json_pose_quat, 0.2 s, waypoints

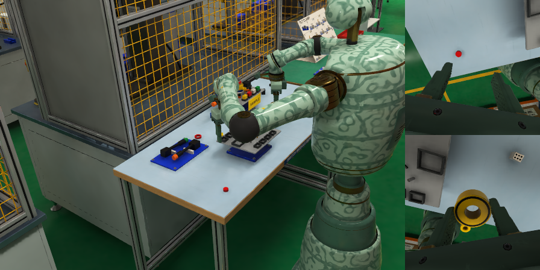R 394 -94 168, 0 -1 -100, 48 -88 1, 52. L 369 331 211, 1 1 -100, -48 -88 -1, 62. Base. Camera -429 1456 990, 55 -68 -49, -80 -60 -7
{"right": {"position": [0.394, -0.094, 0.168], "rotation": [0.006, 0.968, 0.249, -0.001], "gripper": 0.052}, "left": {"position": [0.369, 0.331, 0.211], "rotation": [0.005, -0.969, 0.249, -0.002], "gripper": 0.062}, "base": [0.000, 0.000, 0.000]}

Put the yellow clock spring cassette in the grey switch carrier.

{"right": {"position": [0.407, -0.030, 0.186], "rotation": [0.003, 0.968, 0.250, 0.002], "gripper": 0.042}, "left": {"rotation": [0.004, -0.968, 0.249, -0.002], "gripper": 0.061}}
